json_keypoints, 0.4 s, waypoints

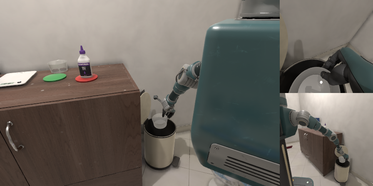R 436 -652 427, 33 -5 -94, -14 -99 1, 0, tips 16 40 124, 21 53 126, 5 53 125, -13 49 122, -28 50 110. Camera 84 288 1119, 46 -77 -45, -86 -50 -2
{"arm": {"points": [396.9, -645.9, 540.3, 437.6, -642.2, 427.1, 434.8, -662.0, 427.2], "thumb": [16.2, 40.3, 124.0], "index": [21.3, 53.2, 125.8], "middle": [4.6, 53.3, 125.0], "ring": [-13.0, 48.6, 121.6], "little": [-27.9, 50.2, 109.5]}}

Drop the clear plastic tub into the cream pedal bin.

{"arm": {"points": [397.1, -645.4, 531.4, 438.0, -640.7, 418.1, 435.0, -662.5, 418.3], "thumb": [16.0, 37.9, 124.3], "index": [21.4, 55.1, 125.8], "middle": [4.6, 55.8, 125.3], "ring": [-13.0, 51.6, 121.6], "little": [-27.9, 53.2, 109.5]}}
